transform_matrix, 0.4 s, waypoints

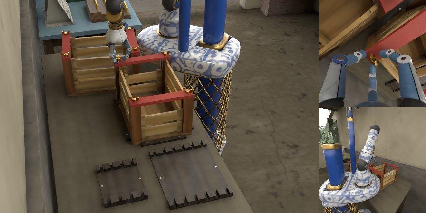R 155 409 1008, 0 0 -100, -88 47 -1, 38, tips 0 -27 146, 24 14 147, -23 13 146. Base. Camera -690 1838 1953, 33 -73 -59, -91 -41 0
matrix: -0.470 -0.883 0.005 0.155 -0.883 0.470 -0.002 0.409 -0.001 -0.005 -1.000 1.008; gripper: 0.038; thumb: 0.000 -0.027 0.146; index: 0.024 0.014 0.147; middle: -0.023 0.013 0.146
base: 0.000 0.000 0.000

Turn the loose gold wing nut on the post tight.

matrix: -0.446 -0.895 0.005 0.150 -0.895 0.446 -0.002 0.413 -0.001 -0.005 -1.000 1.011; gripper: 0.041; thumb: 0.000 -0.029 0.146; index: 0.025 0.015 0.147; middle: -0.025 0.014 0.147
